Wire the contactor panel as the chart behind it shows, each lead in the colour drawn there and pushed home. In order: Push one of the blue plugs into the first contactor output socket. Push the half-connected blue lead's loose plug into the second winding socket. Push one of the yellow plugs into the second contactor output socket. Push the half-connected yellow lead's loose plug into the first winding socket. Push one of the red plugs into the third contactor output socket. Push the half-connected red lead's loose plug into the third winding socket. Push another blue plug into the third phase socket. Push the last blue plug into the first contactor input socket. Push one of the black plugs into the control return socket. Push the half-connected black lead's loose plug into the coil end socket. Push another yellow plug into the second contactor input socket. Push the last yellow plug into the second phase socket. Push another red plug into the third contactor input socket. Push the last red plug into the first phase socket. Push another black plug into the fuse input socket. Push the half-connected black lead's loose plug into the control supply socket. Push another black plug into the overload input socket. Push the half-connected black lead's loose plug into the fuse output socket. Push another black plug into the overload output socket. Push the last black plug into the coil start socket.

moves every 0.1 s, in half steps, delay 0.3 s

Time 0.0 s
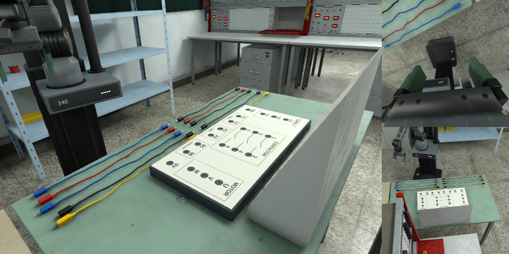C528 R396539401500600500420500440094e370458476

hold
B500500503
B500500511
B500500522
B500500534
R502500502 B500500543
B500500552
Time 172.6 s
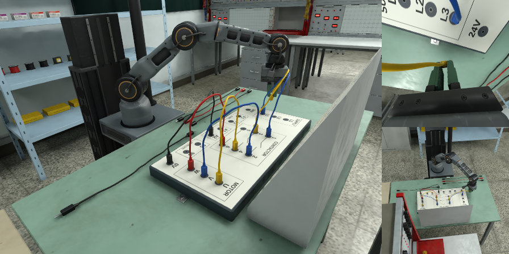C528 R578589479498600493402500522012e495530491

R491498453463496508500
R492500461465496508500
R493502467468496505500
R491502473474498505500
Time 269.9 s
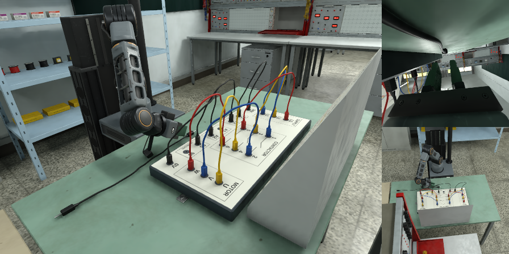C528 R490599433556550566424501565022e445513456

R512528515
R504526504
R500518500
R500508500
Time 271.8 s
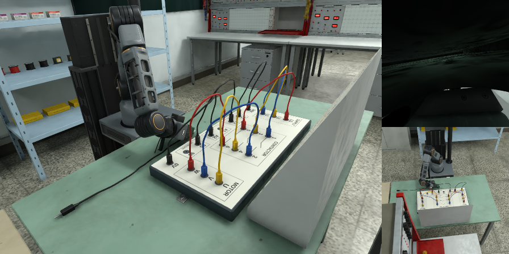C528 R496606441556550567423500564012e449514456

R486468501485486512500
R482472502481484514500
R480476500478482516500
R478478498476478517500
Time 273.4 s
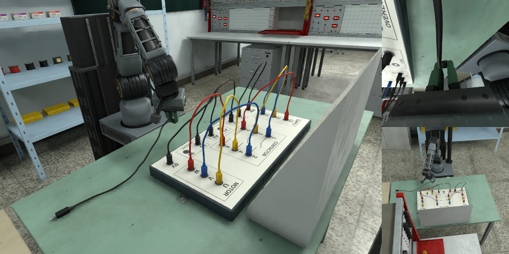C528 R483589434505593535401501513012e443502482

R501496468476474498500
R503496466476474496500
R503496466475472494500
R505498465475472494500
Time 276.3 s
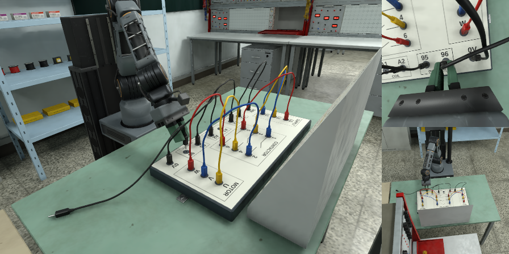C528 R492592402539586468436500423012e441502482

R500508500
R500504500
hold
hold
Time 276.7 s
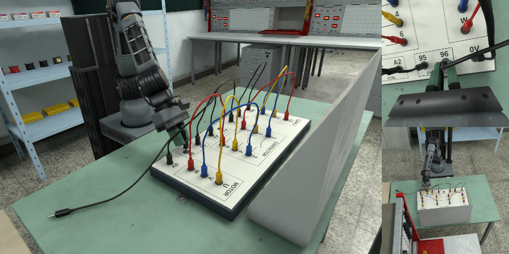C528 R492595402539586468436500423012e442502480

R500516500
R500532500
R500536500
R500536500
R500536500
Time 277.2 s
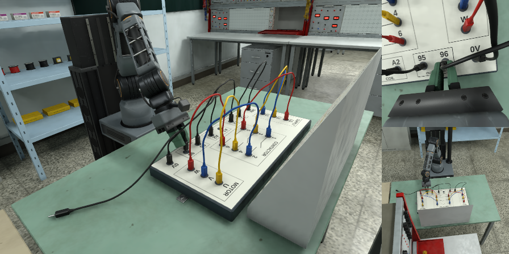C528 R492597402539586467436500423012e442502480

hold
R500518502
R500502502
R500496502
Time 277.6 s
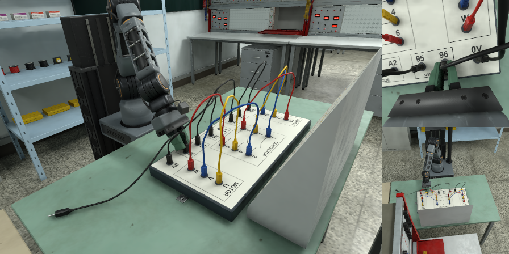C528 R492598402541584465436499423012e443503478

R500492502
hold
hold
R500498500500500500500
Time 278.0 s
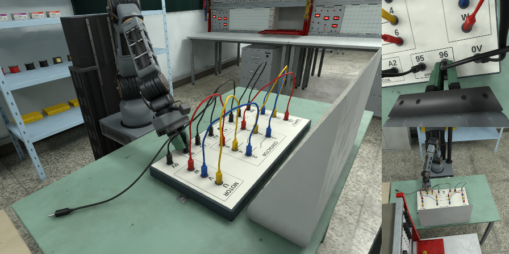C528 R492598402539586467436500423012e443503479

hold
hold
hold
R500500500
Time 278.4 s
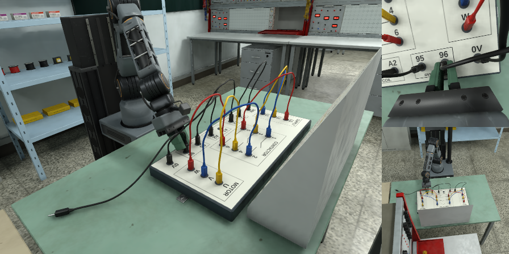C528 R492598402538586468436500423012e443503478

hold
hold
hold
R500500500500500500510
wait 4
R496494502
R493484507
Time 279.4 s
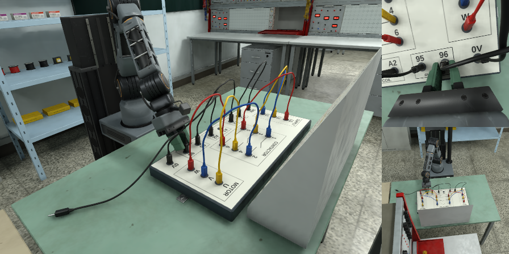C528 R492598402538586468436500423022e443503478

R487474513504496502500
R480468516509490507500
R471464515512486515500
R465460512514484521506
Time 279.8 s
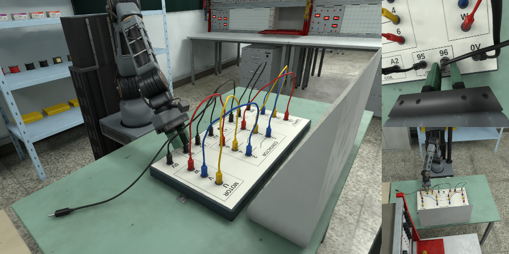C528 R491597402538586468436500423022e442502480

R460456504517482524500
R456452498517480526500
R453452491515480527500
R452454483515480529500
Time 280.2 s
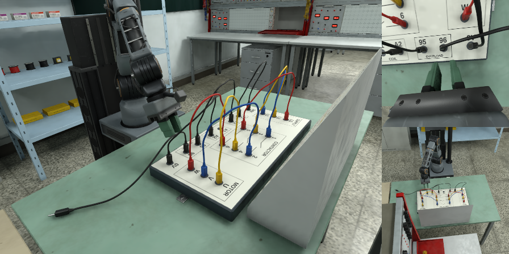C528 R484587406530593480445500416022e439501485

R451460473515480531500
R448464465513480529500
R446474461511478529500
R445484457509480531500
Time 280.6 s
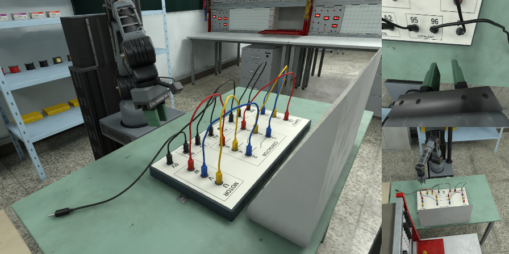C528 R475578404515599493457500410028e439502483

R445494453509480531500
R445502449509480531500
R446512445505480532500
R448522445503480532500
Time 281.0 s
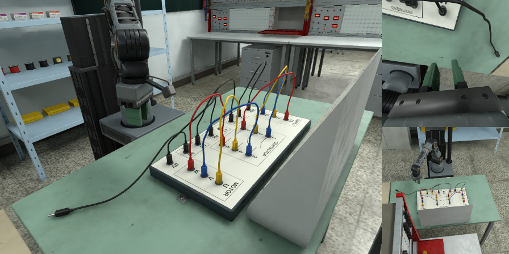C528 R462572394489599503473500404028e441504473

R450530445503480532500
R452536443503480532500
R456540442501480532500
R458542444499480532500
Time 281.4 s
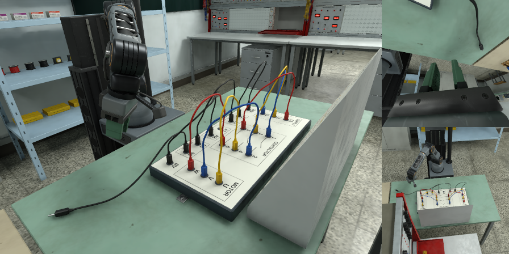C528 R450575382465594504488500401028e444510461

R462544445497480532500
R465546447497478530500
R469546451495478531500
R471544455495480531500
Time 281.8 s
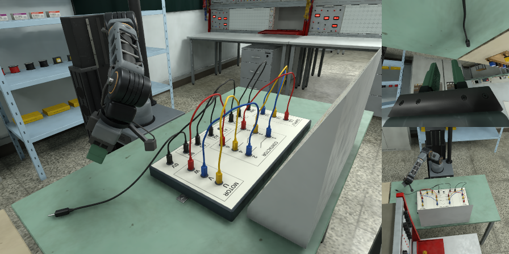C528 R440584370443582499503501400028e446517450

R478538460493480531500
R480534466493480529500
R487528473492480525500
R490522481494484521500
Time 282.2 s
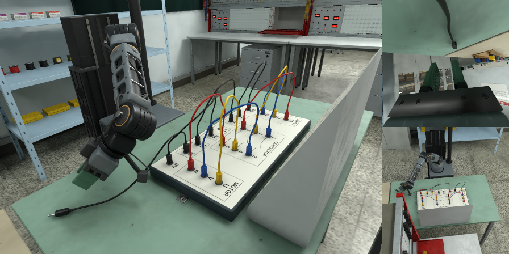C528 R433593359426566487518501402028e448526442

R495512490495490515500
hold
hold
R500500500
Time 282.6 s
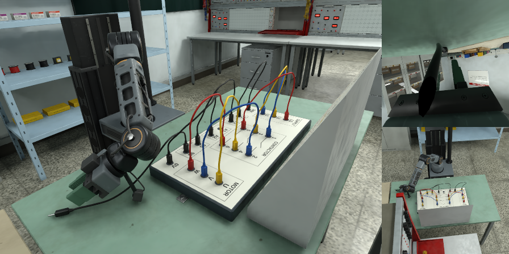C528 R430599354418551474530501405028e450531438

hold
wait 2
R492502497502500496500
R479504492503500490500
R467508489504502483500
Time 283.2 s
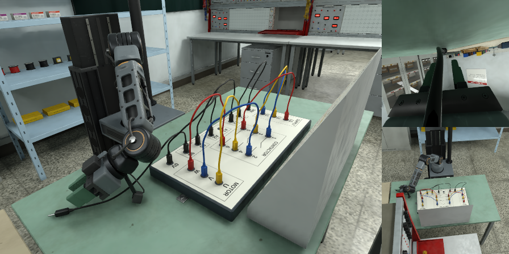C528 R429599354418550473531500405028e450531438

R461514488504502481500
R471522491503502488500
R488528497503500494500
R498526498
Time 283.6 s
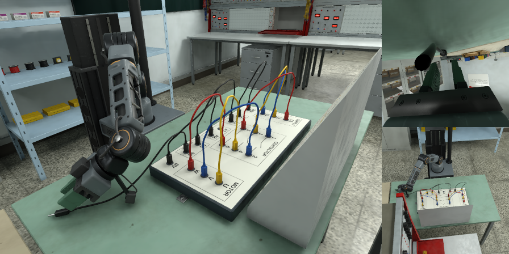C528 R424600352422558475530500405028e447531437

R500518500500500500500
hold
hold
hold
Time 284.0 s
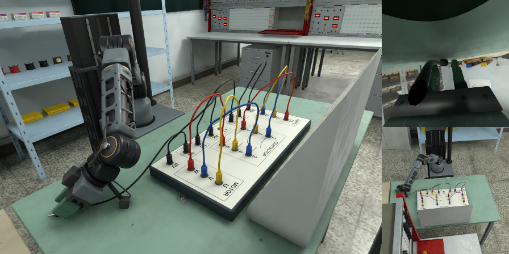C528 R421605351425562476530500405028e445533435

R500500500500500500472
hold
hold
hold
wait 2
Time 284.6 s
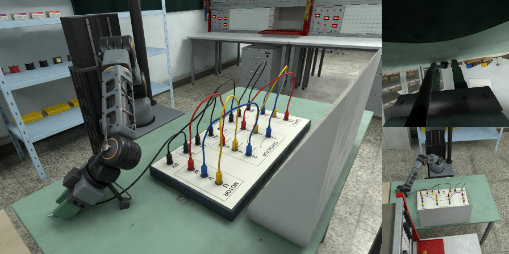C528 R421606351425562476530500405024e445533435

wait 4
R500492500
R500482500
R505472506501504494500
R509468511503510488500
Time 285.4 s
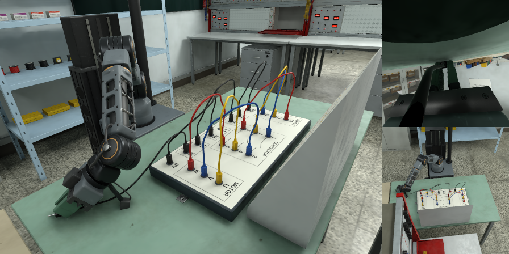C528 R421606351425562476530500405012e445533435

R514468521504514483500
R523474530506518479500
R532476539505522473500
R539478546505522471500
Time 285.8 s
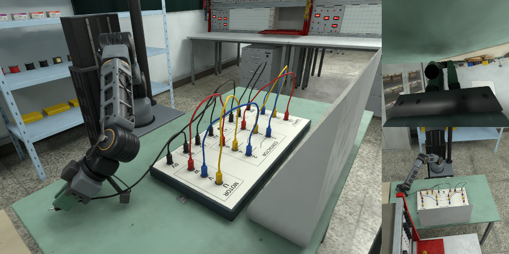C528 R422601352427565480527500404012e444530437

R544480556503524472500
R550482561501524472500
R557484565501524470500
R559486568501524470500
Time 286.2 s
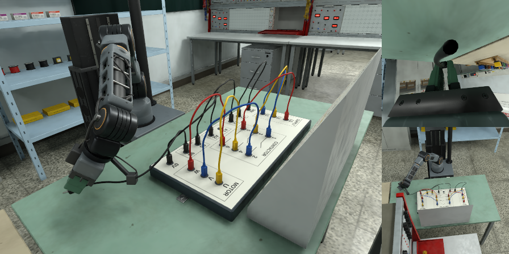C528 R429595360439579492512500401012e444525442

R564488572499524472500
R568490576497526472500
R570490577497526470500
R572490577495524470500
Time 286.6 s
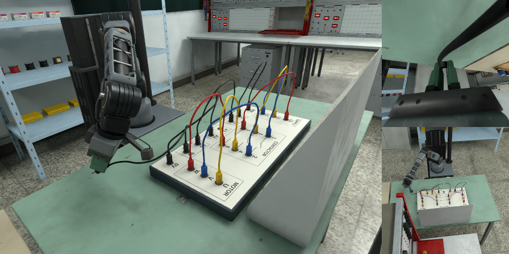C528 R441592374457590502494500400012e444517451

R574492577493524473500
R576494577491526473500
R578494575491526473500
R580494572489524473500
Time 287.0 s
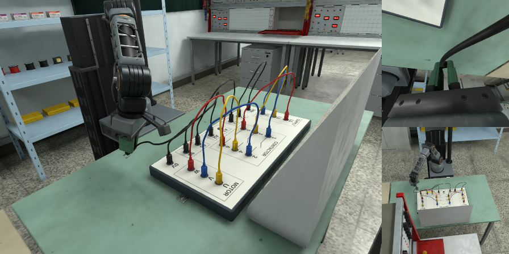C528 R456589391478597505476500403012e444508464

R579496570487524473500
R579496568487524473500
R579496564485524475500
R578496560485526475500
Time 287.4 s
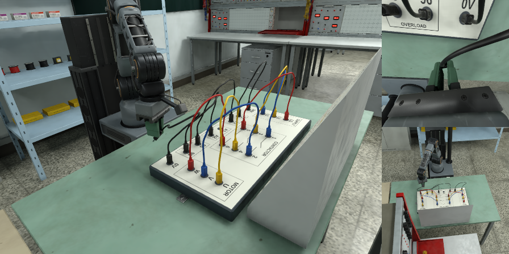C528 R474588408499600500458499409012e442503478

R578498556483526476500
R575500551482524478500
R573500543482524478500
R568500537480524480500
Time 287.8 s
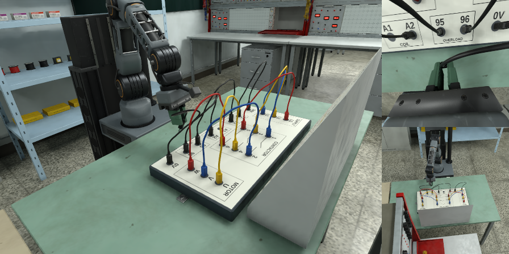C528 R491587422516598488441500419012e439500491

R565502532480524482500
R561502526480524482500
R552504519482522484500
R543506512485518487500
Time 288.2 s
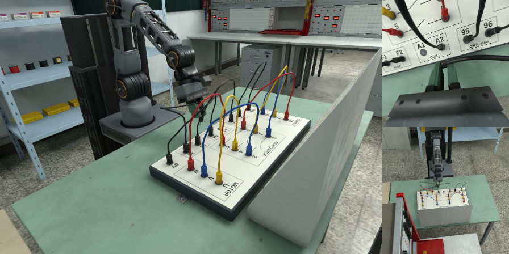C528 R507587432527591470427499432012e437500496

R533508505487516489500
R522506502489512491500
R510504501
hold
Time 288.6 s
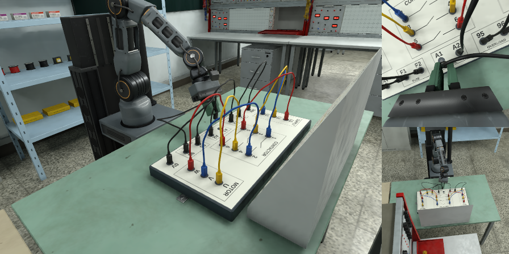C528 R519588436531583453417499445012e440500494

hold
hold
hold
hold
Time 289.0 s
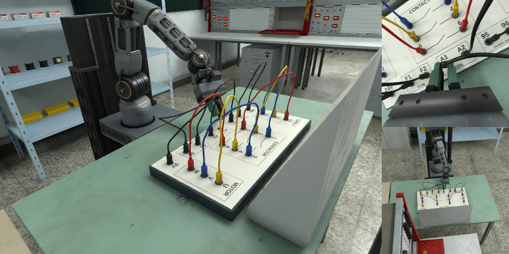C528 R522589437531579447414500449012e443500494

hold
R500510500
R500520500
R500522500
R500516500
R500514500
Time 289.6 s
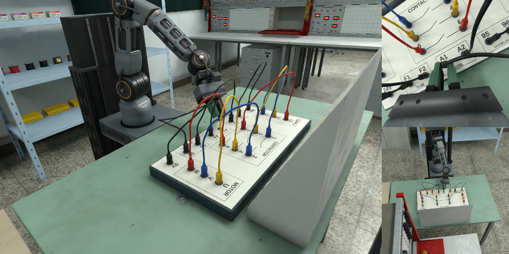C528 R522589437531579447414500449012e444501493

R500514500
hold
hold
hold
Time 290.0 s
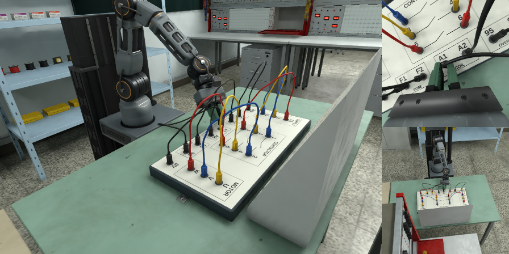C528 R522594437531579447414500449012e446501492

R500516500
R500530500
R500536500
R500536500
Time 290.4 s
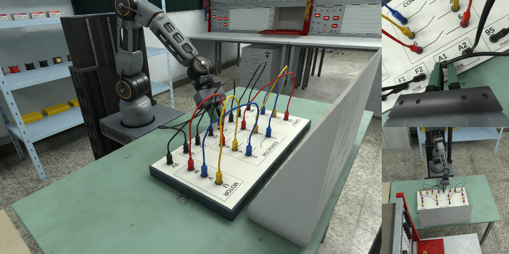C528 R522594437531579447414500449012e446501492

R500536500
R500534500
R500516500
R500498500
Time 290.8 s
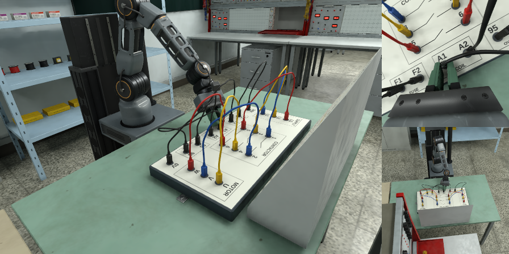C528 R522597437533577445414500449012e449501491

R500492500
R500490500
hold
hold
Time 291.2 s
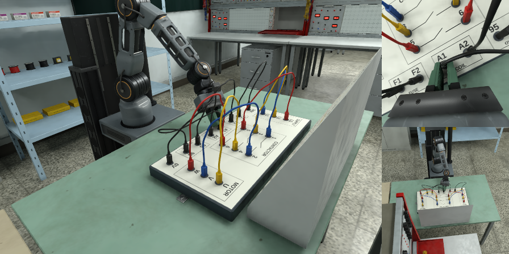C528 R522598436531579447414500449012e449502491

R500500500500500500500
hold
hold
hold
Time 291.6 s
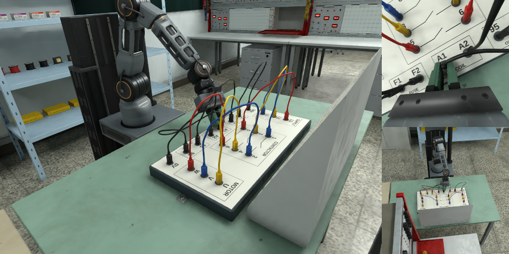C528 R522598436531579448414500449012e449502491

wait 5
R500500500500500500510
hold
hold
hold
hold
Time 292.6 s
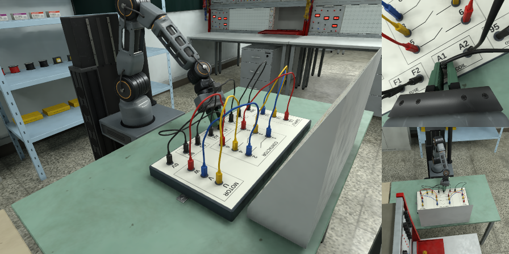C528 R522598436531579447414500449012e449502491

hold
R498496502
R495486507
R491476513
R484466520504502504500
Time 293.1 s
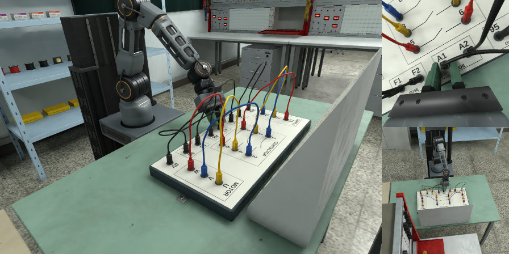C528 R522598436531579447414500449022e449502491

R475458527511502507500
R465448534517500508500
R456440539521498512538
R450436541523498514500
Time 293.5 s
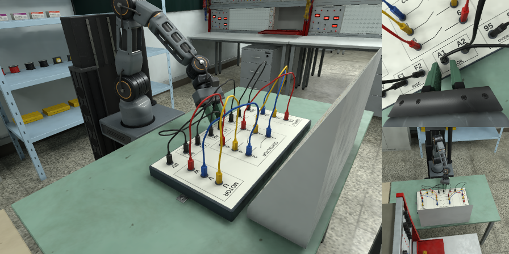C528 R520594439530580448414500450022e444501493

R448438543523500514500
R448444541523500514500
R453454535521500512500
R462468526517500510500
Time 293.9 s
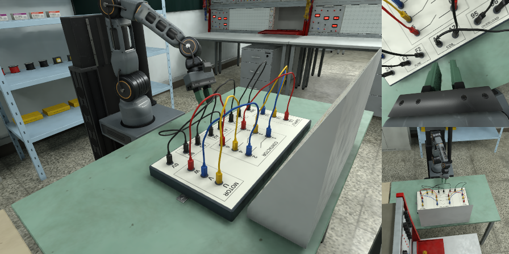C528 R510580448523589461414500449022e429500501

R474482519513500509500
R489492509
hold
hold
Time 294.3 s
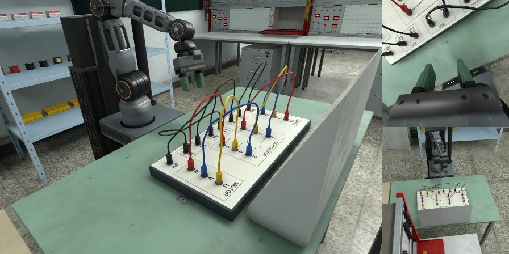C528 R501570455516595474414501449048e419502506

hold
hold
hold
hold
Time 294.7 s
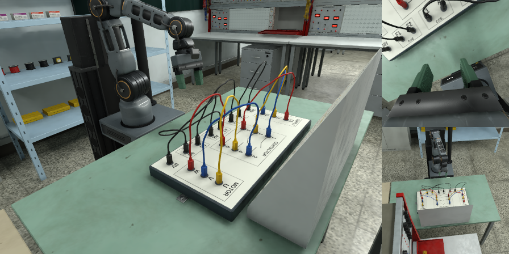C528 R499569457514597478414500449060e418502506

hold
hold
hold
hold
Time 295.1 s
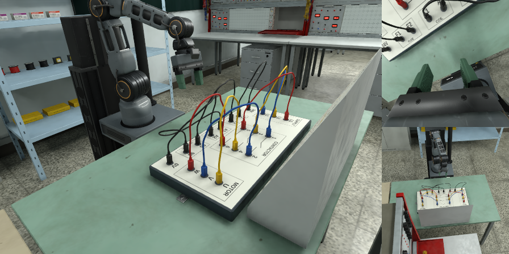C528 R499569457514597478414500449060e418502506

hold
hold
hold
hold
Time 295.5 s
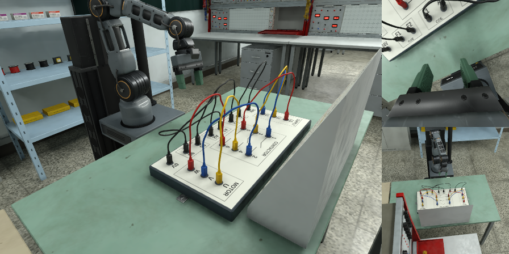C528 R499569457514597478414500449060e418502506

done
